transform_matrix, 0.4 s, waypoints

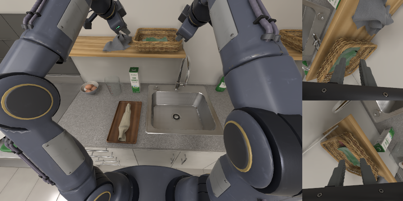R 563 -93 543, 75 17 -63, -62 51 -60, 29. L 613 148 547, 74 -22 -63, 65 47 60, 26. Base. Head 3 48. Camera 52 5 695, 67 3 -74, 5 -100 0
right matrix: -0.217 -0.619 0.755 0.563 -0.844 0.507 0.173 -0.093 -0.490 -0.600 -0.633 0.543; gripper: 0.029
left matrix: -0.163 0.653 0.740 0.613 0.857 0.466 -0.222 0.148 -0.490 0.598 -0.635 0.547; gripper: 0.026
base: 0.000 0.000 0.000
head: 0.052 0.835

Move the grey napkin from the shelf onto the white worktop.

right matrix: -0.466 -0.483 0.741 0.536 -0.569 0.805 0.167 -0.117 -0.677 -0.344 -0.650 0.526
left matrix: -0.452 0.553 0.700 0.637 0.557 0.788 -0.262 0.193 -0.696 0.272 -0.665 0.512; gripper: 0.030
